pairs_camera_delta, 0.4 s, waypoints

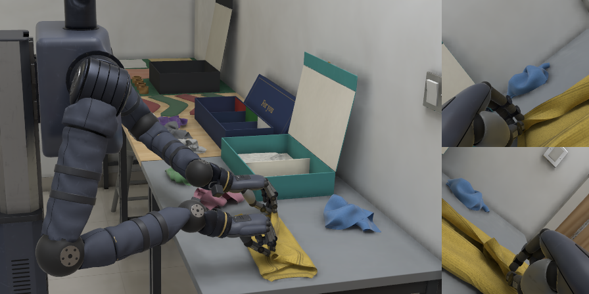R 113 243 1599, 49 78 39, 83 -55 5, 0, tips 15 41 123, 16 55 124, 6 45 63, -10 43 56, -22 42 51. L 131 171 1841, 50 79 36, -84 54 0, 0, tips 17 -45 122, 21 -58 126, 4 -53 125, -13 -50 121, -27 -52 110. Base. Camera 1556, 2 -95 -31

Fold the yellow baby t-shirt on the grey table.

R: position x=-4 y=-2 z=-2 grip=+12 thumb thumb_x=+0 thumb_y=-14 thumb_z=+2 index index_x=-1 index_y=+12 index_z=+2 middle middle_x=+0 middle_y=-2 middle_z=+7 ring ring_x=+0 ring_y=-3 ring_z=+9 little little_x=+1 little_y=-3 little_z=+8 | L: position x=-5 y=-3 z=-2 grip=+23 thumb thumb_x=-2 thumb_y=+19 thumb_z=+3 index index_x=+0 index_y=-9 index_z=+0 middle middle_x=+0 middle_y=-14 middle_z=+1 ring ring_x=+0 ring_y=-15 ring_z=+0 little little_x=+0 little_y=-13 little_z=+0 | base forward=+0 left=+0 turn_left=+0.0
